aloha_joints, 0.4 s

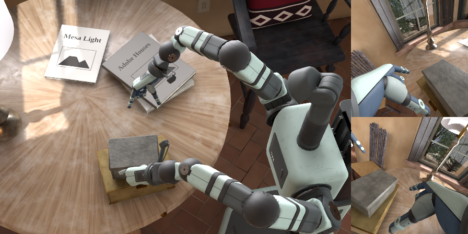R joints 149 -2 -51 105 -66 -11 15, 508 -297 1053, 4 45 -89, 100 -10 -1, 59, tips 13 -11 103, 18 89 104, 5 33 54, -8 32 50. L joints 139 8 50 89 30 -13 11, 572 -49 1058, -2 -44 -90, -100 2 1, 58, tips 13 11 103, 18 -89 104, 4 -30 57, -7 -24 57. Torso joints 663. Camera 590 708 2635, -10 -51 -86, -98 19 0
[2.425, 0.140, 0.874, 1.557, 0.515, -0.221, 0.194, 0.71, 0.013, 0.011, 0.103, 0.018, -0.089, 0.104, 0.004, -0.030, 0.057, -0.007, -0.024, 0.057, 2.608, -0.040, -0.886, 1.839, -1.156, -0.185, 0.256, 0.73, 0.013, -0.011, 0.103, 0.018, 0.089, 0.104, 0.005, 0.033, 0.054, -0.008, 0.032, 0.050, 0.663]

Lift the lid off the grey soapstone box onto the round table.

[2.295, 0.208, 0.874, 1.629, 0.386, -0.048, 0.208, 0.74, 0.013, 0.010, 0.103, 0.018, -0.089, 0.104, 0.004, -0.034, 0.054, -0.008, -0.028, 0.052, 2.473, -0.005, -0.734, 1.753, -1.123, -0.026, 0.395, 0.73, 0.013, -0.010, 0.103, 0.018, 0.089, 0.104, 0.005, 0.033, 0.054, -0.008, 0.031, 0.050, 0.663]
